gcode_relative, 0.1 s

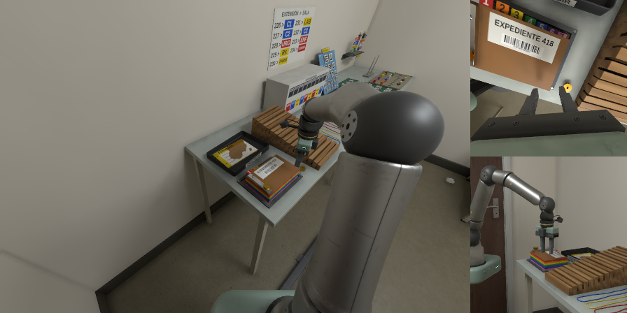R 539 -108 99, 0 0 -100, 92 -39 0, 41. Base. Head 0 42. Camera 16 150 588, 74 0 -67, 0 -100 0

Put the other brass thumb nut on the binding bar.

G91 G1 X10.1 Y-13.4 Z-10.0 A0.1 B-0.2 C4.1 S41.4
